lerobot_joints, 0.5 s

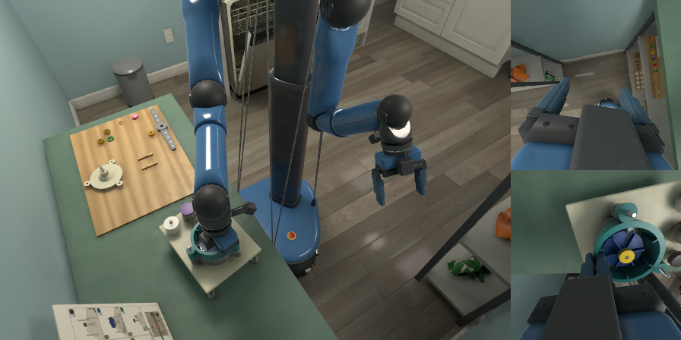R joints -37 50 43 0 -93 56, 577 156 144, 0 0 -100, -33 -94 0, 9. L joints 58 -9 145 0 -109 -18, 255 497 237, 24 40 -88, 66 -73 -15, 94. Torso joints 809. Base. Camera 838 447 930, -52 -35 -78, -52 86 -4
{"right_j1.pos": -36.9, "right_j2.pos": 49.7, "right_j3.pos": 43.4, "right_j4.pos": -0.1, "right_j5.pos": -93.0, "right_j6.pos": 56.0, "right_grip.pos": 10, "left_j1.pos": 58.1, "left_j2.pos": -8.7, "left_j3.pos": 145.4, "left_j4.pos": -0.2, "left_j5.pos": -108.7, "left_j6.pos": -18.1, "left_grip.pos": 100, "t1.pos": 809.3, "forward.pos": 0.0, "left.pos": 0.0, "turn_left.pos": 0.0}

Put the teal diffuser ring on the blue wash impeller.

{"right_j1.pos": -36.9, "right_j2.pos": 49.8, "right_j3.pos": 43.3, "right_j4.pos": 0.0, "right_j5.pos": -92.9, "right_j6.pos": 56.0, "right_grip.pos": 26, "left_j1.pos": 58.1, "left_j2.pos": -8.8, "left_j3.pos": 145.4, "left_j4.pos": -0.2, "left_j5.pos": -108.7, "left_j6.pos": -18.1, "left_grip.pos": 100, "t1.pos": 809.2, "forward.pos": -0.1, "left.pos": -0.1, "turn_left.pos": 0.0}
